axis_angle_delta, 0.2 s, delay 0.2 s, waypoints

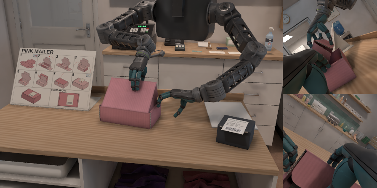R 620 28 145, 24 3 -97, 96 15 24, 64, tips 15 5 125, 24 84 125, 7 84 126, -10 40 64. L 600 165 60, 11 -52 -85, -19 83 -53, 72, tips 15 -5 125, 21 -94 124, 4 -89 125, -13 -90 121. Base. Camera 1666 606 547, -83 -45 -34, -47 88 0

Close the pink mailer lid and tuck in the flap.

right position: 0.3 -0.1 -2.4; rotation: 0.29 -0.96 0.00 2.8; gripper: 5.3; thumb: 0.1 0.8 0.0; index: 0.0 -0.1 0.0; middle: 0.0 -0.1 0.0; ring: 0.0 0.1 0.1
left position: -0.2 0.2 -2.2; rotation: 0.94 0.32 0.15 4.2; gripper: 5.7; thumb: 0.0 0.0 0.0; index: -0.1 3.6 -0.4; middle: 0.0 0.0 0.0; ring: 0.0 0.1 0.0
base: 0.0 0.0 0.0
